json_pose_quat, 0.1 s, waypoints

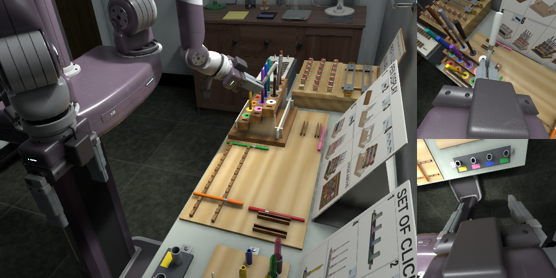R 250 -342 1095, 0 0 -100, 0 -100 0, 94. L 388 269 1007, 63 50 -60, 45 -86 -23, 8. Base. Camera 612 -634 1459, -33 76 -56, 93 35 -8
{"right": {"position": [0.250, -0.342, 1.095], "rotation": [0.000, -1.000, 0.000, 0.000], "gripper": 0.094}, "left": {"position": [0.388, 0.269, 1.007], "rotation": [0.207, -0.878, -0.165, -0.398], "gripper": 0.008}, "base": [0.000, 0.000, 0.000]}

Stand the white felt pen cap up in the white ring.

{"right": {"position": [0.251, -0.342, 1.094]}, "left": {"position": [0.409, 0.298, 1.007], "rotation": [0.196, -0.812, -0.296, -0.463], "gripper": 0.000}}
